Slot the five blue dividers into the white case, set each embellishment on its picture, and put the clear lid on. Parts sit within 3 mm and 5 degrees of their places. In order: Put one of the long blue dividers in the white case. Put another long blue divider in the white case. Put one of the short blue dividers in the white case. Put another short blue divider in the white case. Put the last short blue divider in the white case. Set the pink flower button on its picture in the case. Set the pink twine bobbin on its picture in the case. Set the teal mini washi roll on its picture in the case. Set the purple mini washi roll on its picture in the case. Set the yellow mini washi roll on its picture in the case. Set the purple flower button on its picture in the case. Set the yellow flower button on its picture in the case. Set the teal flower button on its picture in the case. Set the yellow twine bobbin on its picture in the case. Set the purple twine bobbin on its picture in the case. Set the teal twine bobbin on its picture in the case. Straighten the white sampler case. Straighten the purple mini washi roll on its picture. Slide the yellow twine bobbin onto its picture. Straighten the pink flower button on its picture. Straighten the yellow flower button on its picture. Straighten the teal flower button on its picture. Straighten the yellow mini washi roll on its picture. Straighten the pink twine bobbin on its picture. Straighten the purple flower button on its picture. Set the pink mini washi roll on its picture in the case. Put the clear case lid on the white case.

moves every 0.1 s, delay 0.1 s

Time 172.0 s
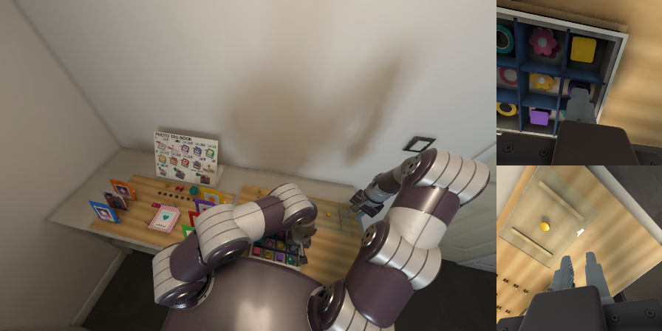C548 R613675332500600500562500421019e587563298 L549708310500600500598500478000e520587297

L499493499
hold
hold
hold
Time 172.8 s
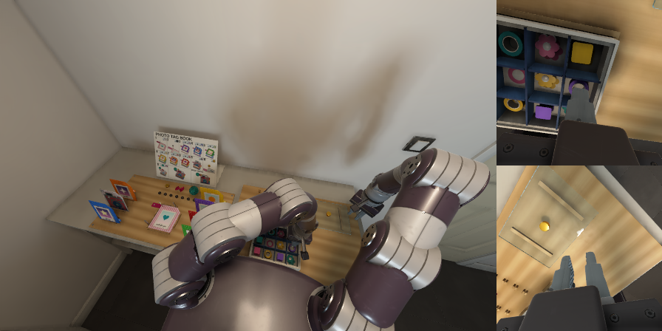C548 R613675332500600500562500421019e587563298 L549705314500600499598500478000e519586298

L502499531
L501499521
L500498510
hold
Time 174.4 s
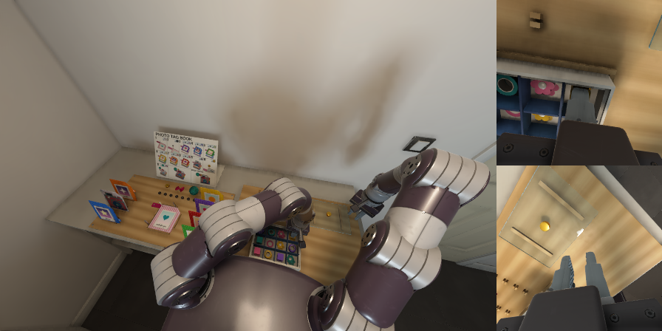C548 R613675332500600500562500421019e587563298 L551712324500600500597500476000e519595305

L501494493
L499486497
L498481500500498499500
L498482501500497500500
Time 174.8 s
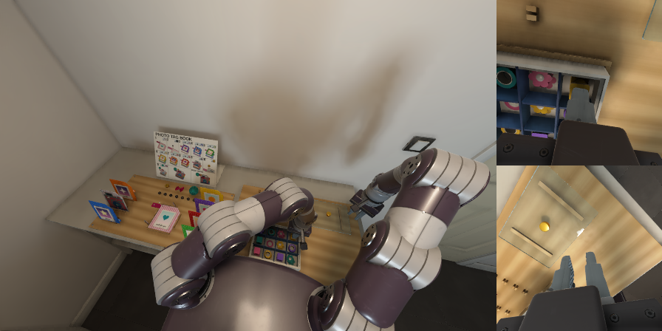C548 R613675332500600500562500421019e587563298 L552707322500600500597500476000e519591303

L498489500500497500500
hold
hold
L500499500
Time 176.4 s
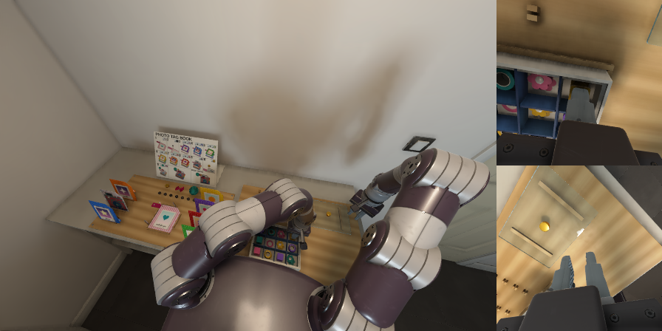C548 R613675332500600500562500421019e587563298 L551711323500600500597500478000e519594304

L499482498500499500500
L499488499
hold
hold
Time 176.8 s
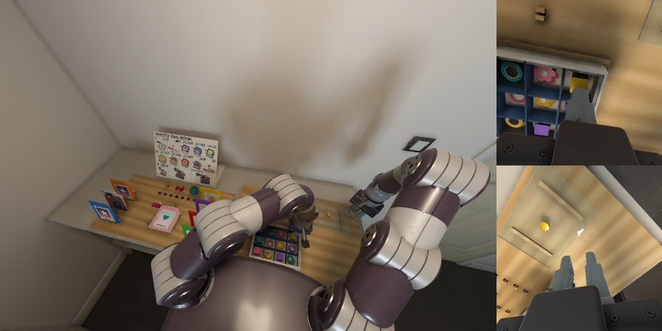C548 R613675332500600500562500421019e587563298 L552705323500600500598500478000e518589303

hold
L493500501
L485500503
L474500507500500499500
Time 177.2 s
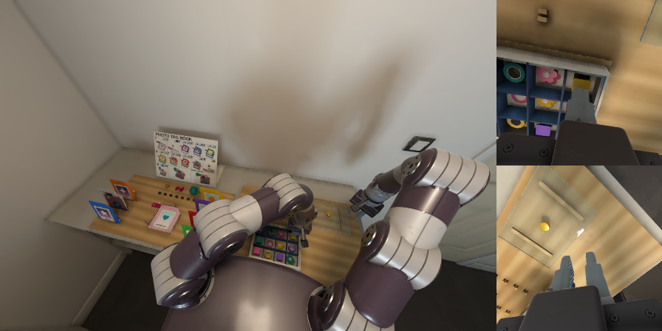C548 R613675332500600500562500421019e587563298 L549705323500600500598500478000e517588304

L467501510
L471501508
L480500505
L490500502
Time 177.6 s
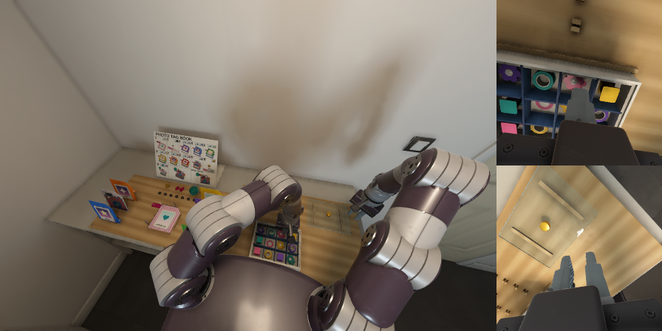C548 R613675332500600500562500421019e587563298 L538706326501600500598499478000e512586308

hold
hold
hold
L499503500
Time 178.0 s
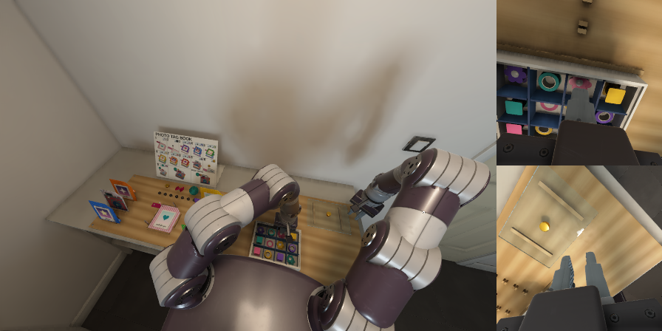C548 R613675332500600500562500421019e587563298 L537706327500600500598500478000e512586308

L499509501
L499517500
L499523499500500501500
L499520499
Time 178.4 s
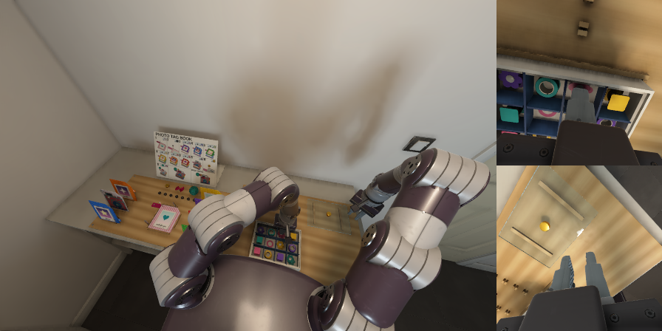C548 R613675332500600500562500421019e587563298 L538712327500600500598500478000e514592309

L499513500
L498506500
L499502499
L501501495500503499500
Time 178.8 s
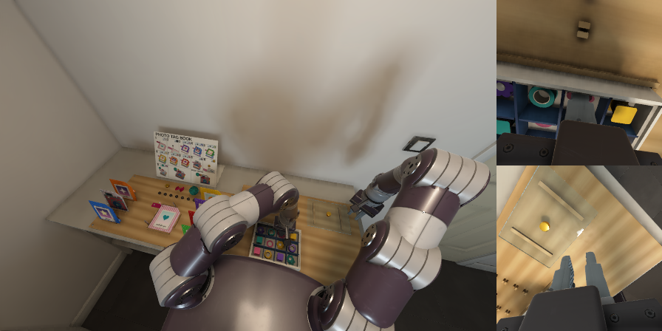C548 R613675332500600500562500421019e587563298 L538716327499600500598501478000e514595310

L504500491500506500500
L503496492
L501490496
L499480499500499499500
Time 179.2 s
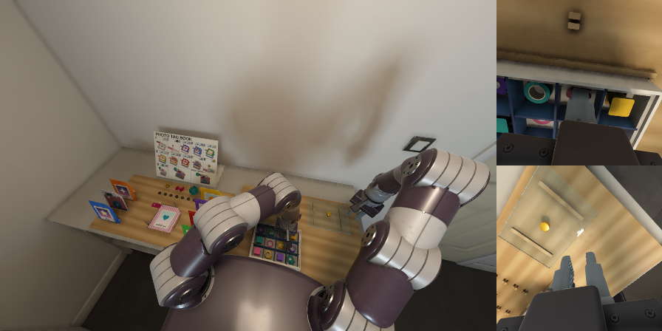C548 R613675332500600500562500421019e587563298 L539714325499600500596501473000e515593308

L498475500500498499500
L498479500500496500500
L499487500500496500500
L499494500
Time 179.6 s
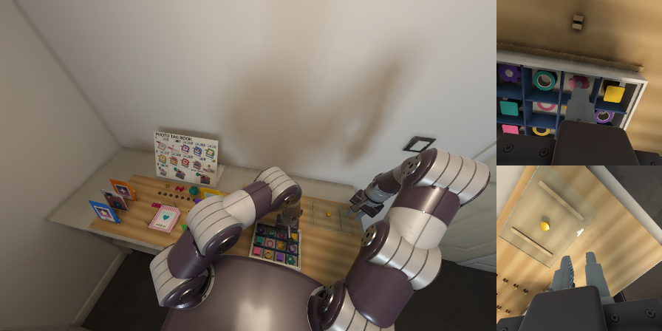C548 R613675332500600500562500421019e587563298 L539706325500600500597500478000e513586307

L499497500500499500500
hold
hold
L498497495
L496496490
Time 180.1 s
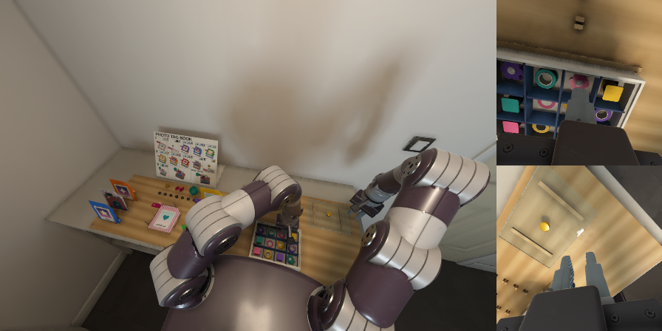C548 R613675332500600500562500421019e587563298 L539706325500600500598500479000e513585307

L493498480
L490501474
L490501476
L492500483
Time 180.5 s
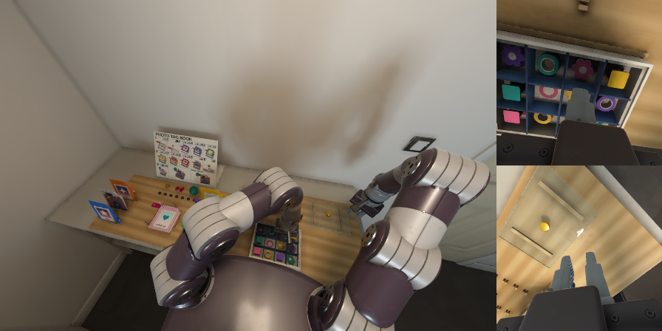C548 R613675332500600500562500421019e587563298 L537705318500600500598500479000e513583303

hold
L498500497
hold
hold
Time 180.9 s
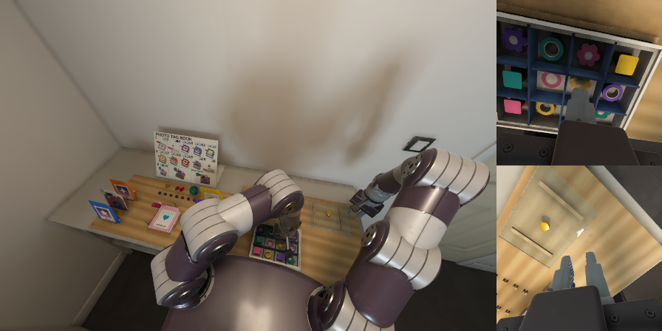C548 R613675332500600500562500421019e587563298 L535706314500600500598500478000e513583301

L499503500
L499509500
L499518500
L499524500
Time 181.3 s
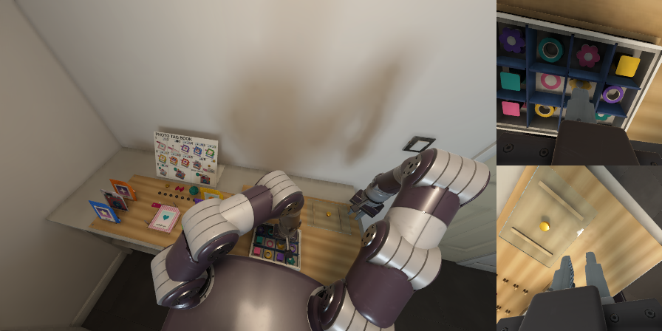C548 R613675332500600500562500421019e587563298 L535708314500600500598500478000e515586302

L499521500500500500500
L499513499500500500500
L499506499
L499501498
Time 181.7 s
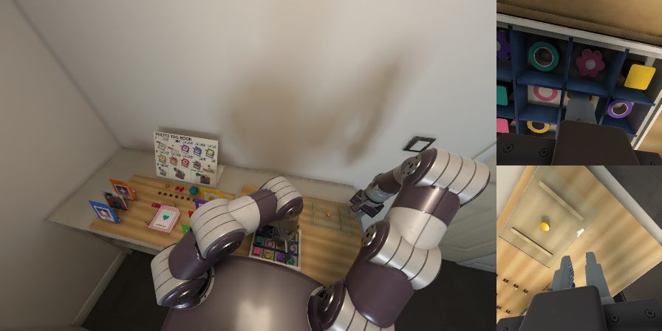C548 R613675332500600500562500421019e587563298 L535716314499600500598501478000e516592303

L501501495
L503501491
L502497492500501500500
L500491496
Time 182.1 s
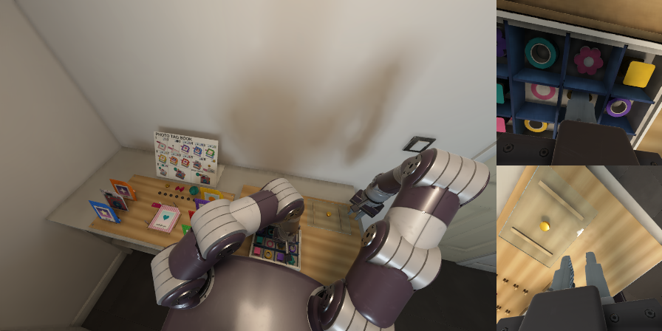C548 R613675332500600500562500421019e587563298 L536716312499600500598501478000e517592301

L499481499
L499476500
L499479500
L499485500500499500500
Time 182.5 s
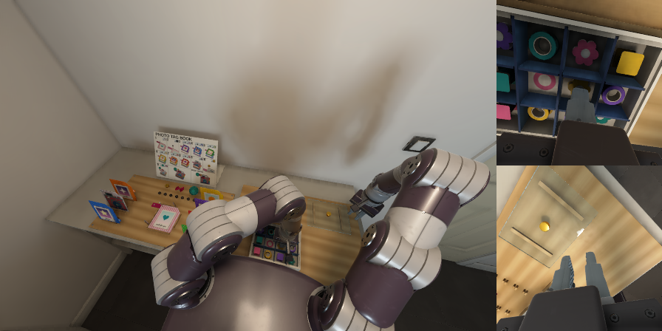C548 R613675332500600500562500421019e587563298 L536710312500600500597500478000e515586300

L499492500
hold
hold
L500497497
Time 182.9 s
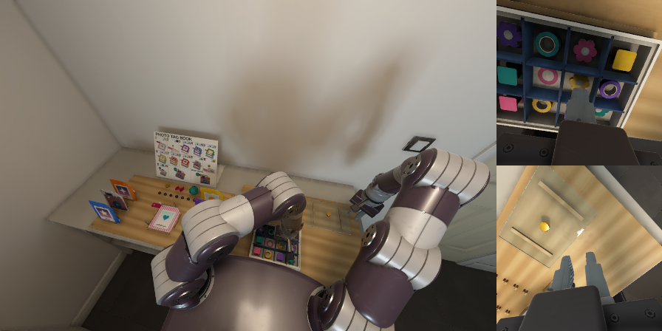C548 R613675332500600500562500421019e587563298 L536706312500600500598500479000e514583300

L503496493
L508497485
L512499477
L514500473
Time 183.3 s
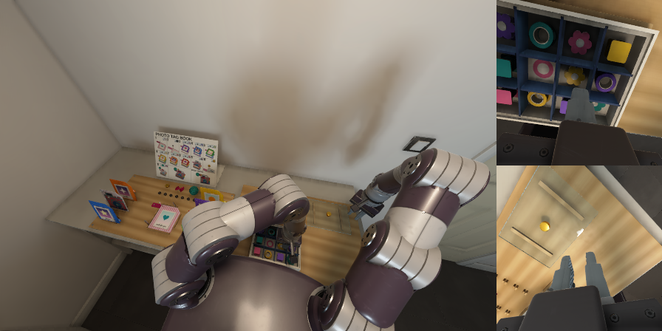C548 R613675332500600500562500421019e587563298 L539705308500600500598500479000e515582298

L514501474
L511501480
L506500488
L502499495
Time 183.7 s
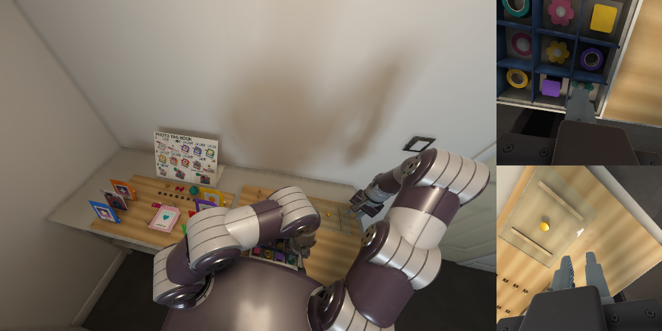C548 R613675332500600500562500421019e587563298 L544706299499600500598501479000e519583290

L500499498
L500499499500500499500
hold
hold
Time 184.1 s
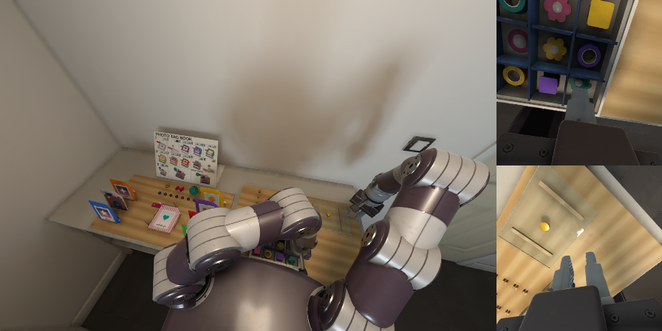C548 R613675332500600500562500421019e587563298 L545705299500600500598500479000e519583289

L498504500
L498510501
L498518500499500500500
L498522500
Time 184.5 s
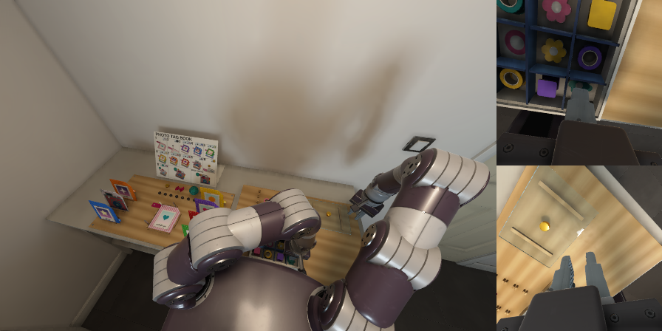C548 R613675332500600500562500421019e587563298 L545708299500600500598500479000e520585290

L499520500
L499513499
L499506499
L499501498
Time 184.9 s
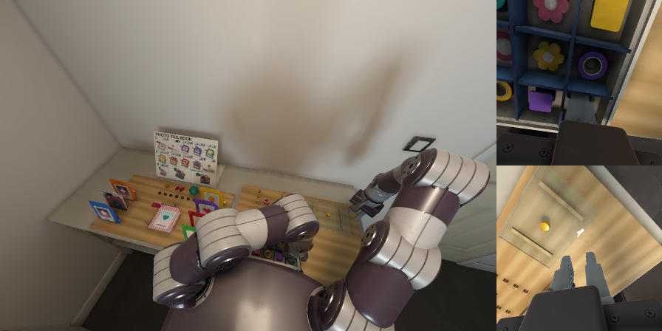C548 R613675332500600500562500421019e587563298 L544716299500600499598500479000e522593291

L502501494500499500500
L505500491500498500500
L504496492
L501491496
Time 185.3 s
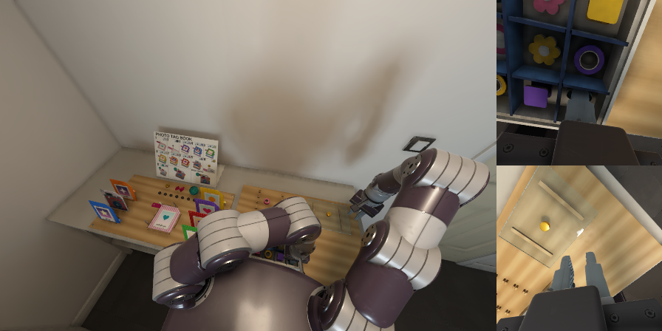C548 R613675332500600500562500421019e587563298 L546716297500600499598500480000e523593290

L499481499
L498476500
L498479500500501500500
L498485500500502500500
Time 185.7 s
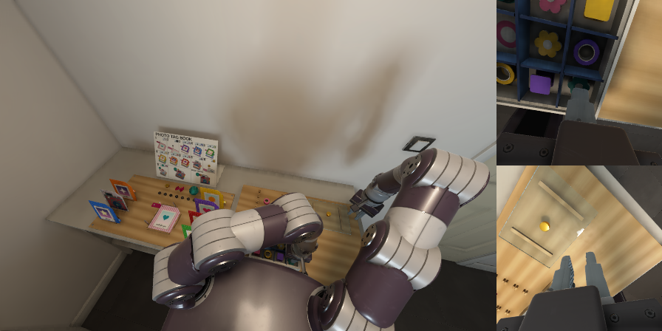C548 R613675332500600500562500421019e587563298 L546708297500600499598500480000e521585289

L499492501
hold
hold
L499499499
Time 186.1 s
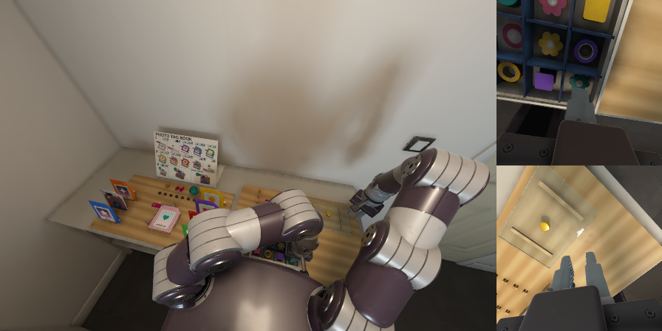C548 R613675332500600500562500421019e587563298 L546706297500600499598500479000e520584289

L498499499
L493498500
L486497503501500500500
L472498506
L458500509
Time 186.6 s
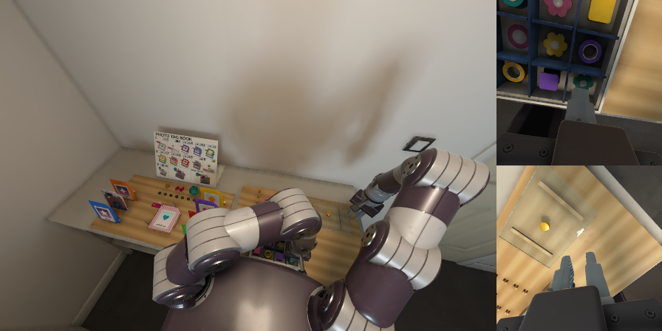C548 R613675332500600500562500421019e587563298 L542705298500600500598500478000e517582290

L450501510
L451501510
L463500507
Re501501500 L477500504e487499506
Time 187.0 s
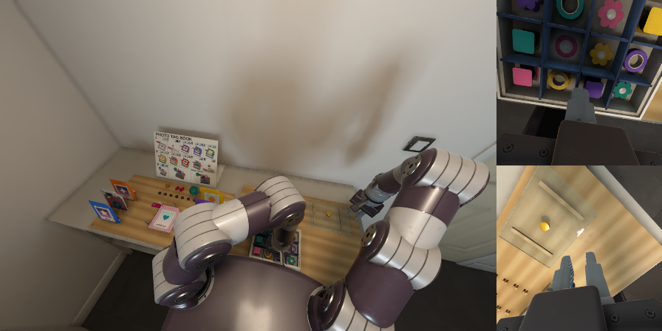C548 R613675332500600500562500421019e587563298 L523705302500600500598500479000e511579296

L489500502e492501502
Le497501501
hold
hold
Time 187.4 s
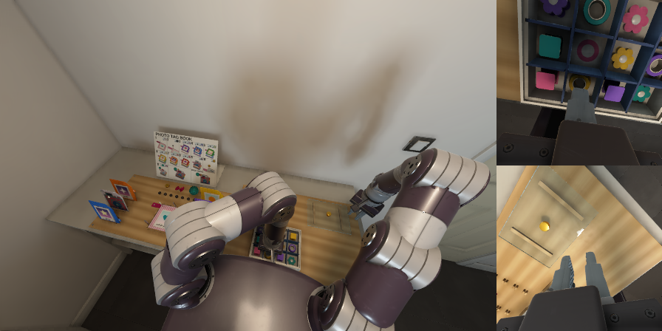C548 R613675332500600500562500421019e587563298 L519705303500600500598500479000e509579297

L498503500
Re500500500 L498508500e500509501
Re500500500 L499516500e500517501
Re500500500 L499521500500500501500e501522501
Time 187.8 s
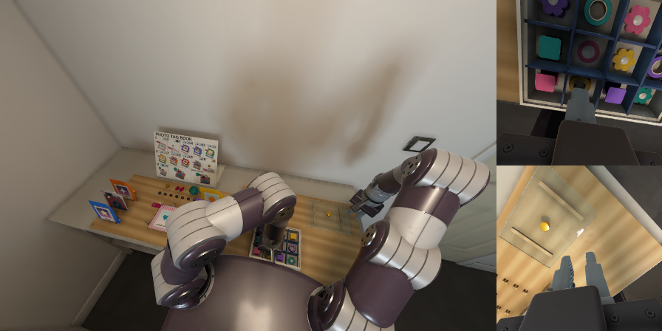C548 R613675332500600500562500421019e587563298 L519708303500600500598500479000e509583297

Re500500500 L498518500e500519501
L499511499e500512501
L499505499e500505501
Le500502501
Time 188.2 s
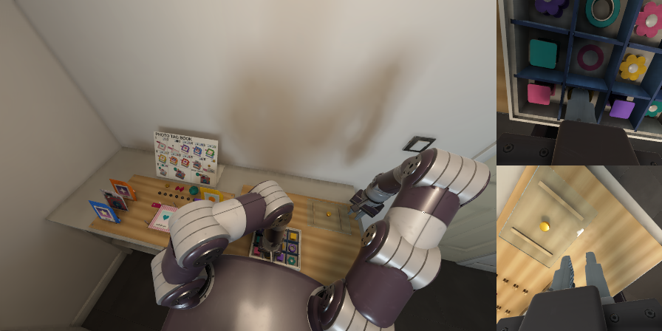C548 R613675332500600500562500421019e587563298 L519714303499600500598501479000e509588297

L501502497
L503501496
L503498496
L501493498
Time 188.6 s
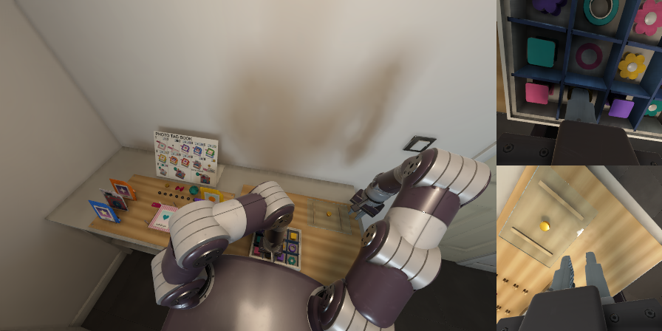C548 R613675332500600500562500421019e587563298 L520714303499600500598501479000e510588297

L499484499
L498478499
L498481500
L499487500
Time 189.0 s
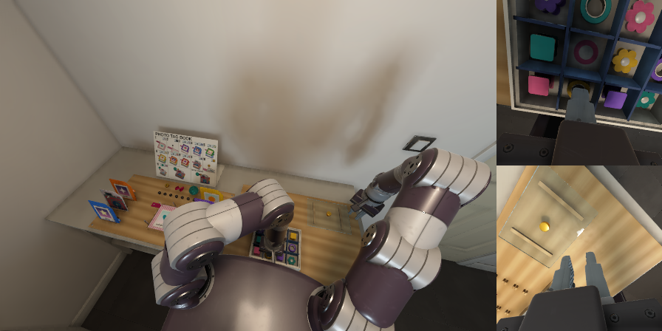C548 R613675332500600500562500421019e587562298 L520707302499600500598501479000e507581295

L499493500
hold
hold
L499500499
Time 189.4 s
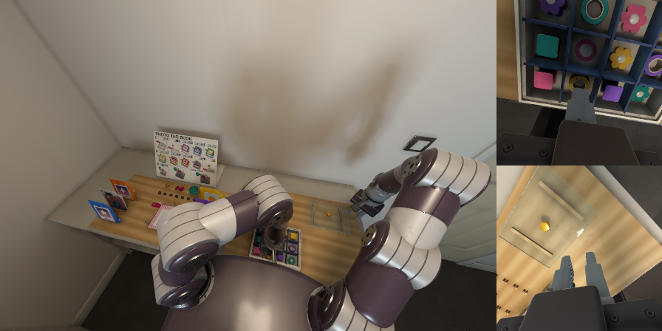C548 R613675332500600500562500421019e587563298 L520705303499600500598501479000e506580295

L498499499
L494498500500500499500
L488496502
L477496505
Re500500500 L469498507e479497508
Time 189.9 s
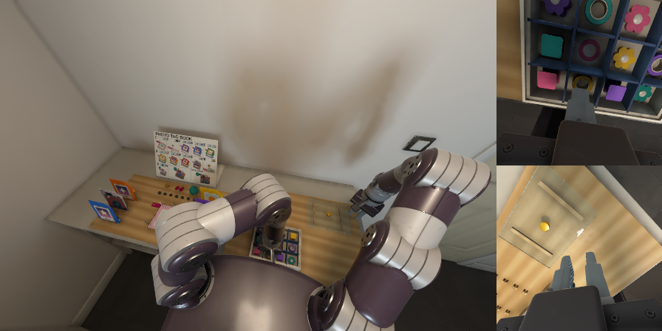C548 R613675332500600500562500421019e587562298 L517704303500600500598500479000e503578297

L471500507e478500506
Re499501499 L479500504e482501502
L489499501e491500501
Le498500501
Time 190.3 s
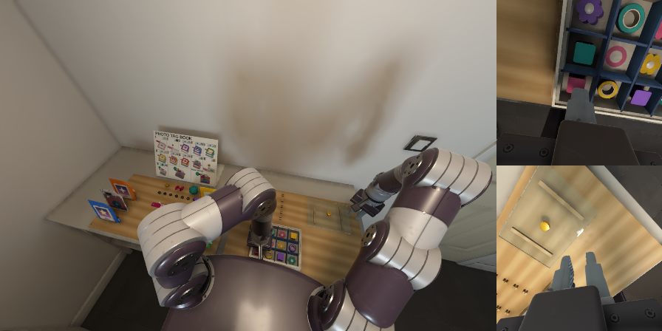C548 R613674332500600500562500421019e587562298 L508703305500600500598500479000e497577298

hold
hold
L499503500
Re500499500 L499507500e500508500
